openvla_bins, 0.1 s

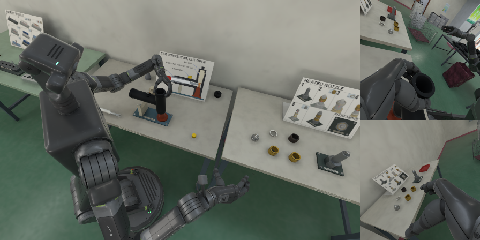R 200 216 692, 34 -36 87, 94 20 -28, 96, tips 15 -12 123, 21 106 124, 4 106 125, -13 107 122, -28 104 102. L -117 -165 1067, -35 92 -18, -93 -33 14, 59, tips 14 -9 124, 21 -82 125, 3 -83 126, -13 -83 121, -28 -79 109. Base. Camera 996, 3 -61 -79

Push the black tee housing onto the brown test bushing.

128 128 128 128 128 128 255 128 128 128 128 128 128 128 128 128 128 128 128 128 128 128 128 133 135 128 128 128 117 128 128 128 128 128 128 128 128 128 128 128 128 128 128 128 128 128 128
